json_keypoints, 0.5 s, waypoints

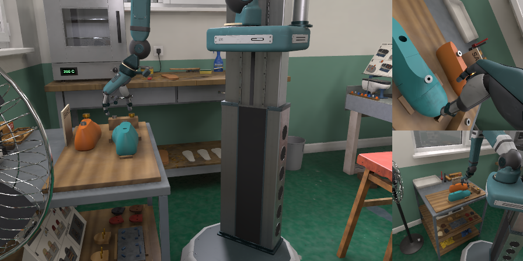R 342 -351 125, -21 -11 -97, 83 -54 -12, 46, tips 15 4 126, 16 86 125, 6 43 74. Base. Camera 1130 513 369, -80 -53 -28, -55 84 -1
{"arm": {"points": [367.9, -337.6, 241.2, 314.8, -333.2, 128.8, 369.8, -368.6, 120.7], "thumb": [15.4, 3.8, 126.2], "index": [15.6, 86.1, 125.4], "middle": [6.1, 43.4, 74.3]}, "base": [0.0, 0.0, 0.000]}

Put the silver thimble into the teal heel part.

{"arm": {"points": [307.2, -358.8, 204.1, 260.0, -427.1, 114.6, 302.3, -442.2, 115.1], "thumb": [15.4, 19.1, 124.3], "index": [15.6, 70.9, 125.6], "middle": [6.0, 43.3, 74.2]}}
